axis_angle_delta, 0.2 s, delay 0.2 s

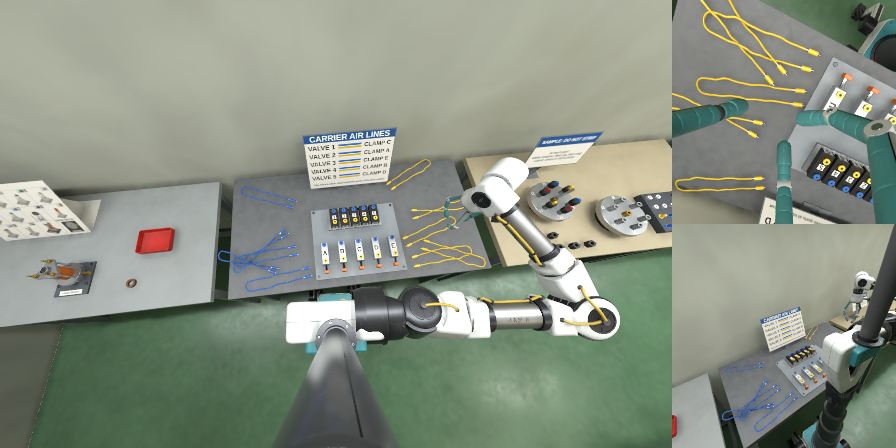R 334 -439 350, 0 -1 -100, 0 100 -1, 45, tips 0 -47 199, 17 10 200, -17 10 200. Base. Head -2 69. Camera 28 8 1137, 36 -2 -93, -4 -100 1

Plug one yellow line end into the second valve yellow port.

position: 0.1 -1.3 -0.5; rotation: 0.98 0.12 -0.14 0.7; gripper: 4.6; thumb: 0.0 0.0 0.0; index: 0.0 0.0 0.0; middle: 0.0 0.0 0.0
base: 1.5 -8.6 3.0
